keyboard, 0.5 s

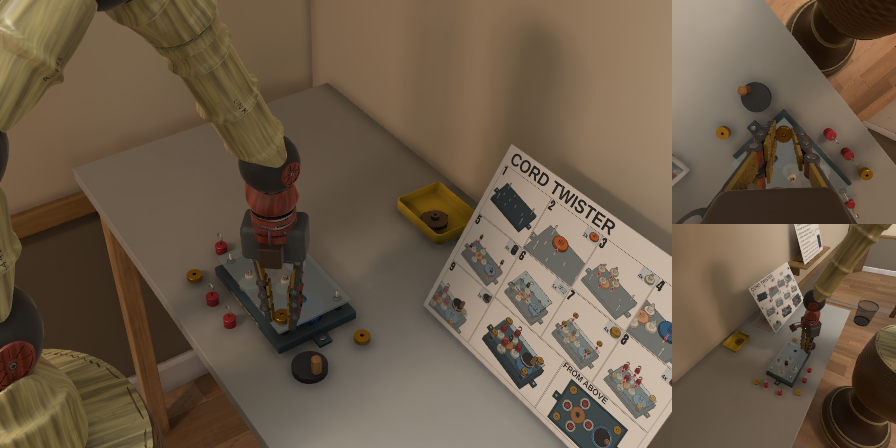R -92 967 965, 1 100 1, -99 1 12, 24. Base. Camera 1034, -1 64 77, 100 1 0

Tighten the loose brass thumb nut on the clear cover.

> s1 e7 z15
